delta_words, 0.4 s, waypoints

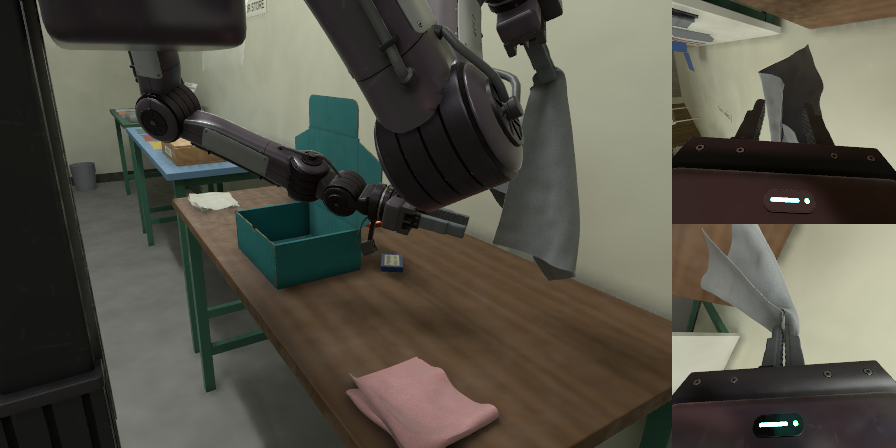R 298 7 683, 58 74 33, 25 -55 80, 3. L 207 254 723, 92 17 -35, 35 0 94, 45. Base. Camera 446, 0 33 94, 100 0 0

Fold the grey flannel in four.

R right 0 open 3 L right 32 down 4 near 15 tipaway 0 close 7 B500500500
